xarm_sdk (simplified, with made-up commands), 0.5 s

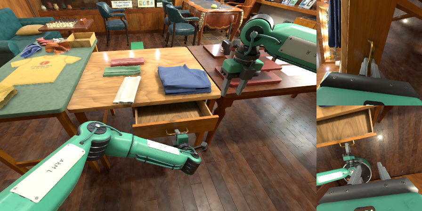R 528 -343 987, -1 0 -100, -1 -100 0, 49. L 590 -176 688, 94 0 -33, -33 0 -94, 10. Base. Head -8 42. Camera 139 -15 1312, 73 -10 -67, -14 -99 0
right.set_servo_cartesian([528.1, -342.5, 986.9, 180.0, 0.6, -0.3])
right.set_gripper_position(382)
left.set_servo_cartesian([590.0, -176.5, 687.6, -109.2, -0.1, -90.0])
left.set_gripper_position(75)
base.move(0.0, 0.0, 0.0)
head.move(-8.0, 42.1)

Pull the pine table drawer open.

right.set_servo_cartesian([527.5, -342.3, 987.5, 179.9, 0.5, -0.3])
left.set_servo_cartesian([542.4, -175.5, 685.6, -109.3, 0.6, -90.1])
left.set_gripper_position(2)
